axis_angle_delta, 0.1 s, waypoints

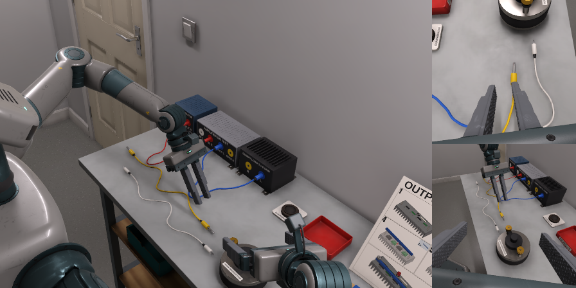R 451 -281 290, 32 78 -53, 89 -44 -10, 128. L 584 71 83, 7 -50 -87, -99 -14 0, 27. Base. Camera -30 -678 974, 54 61 -58, 77 -64 3

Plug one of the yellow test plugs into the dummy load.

right position: 0.0 0.0 0.0; rotation: -0.62 -0.78 0.01 0.1
left position: -1.0 0.1 -1.5; rotation: 0.01 0.03 -1.00 6.7
base: 0.0 0.0 0.0
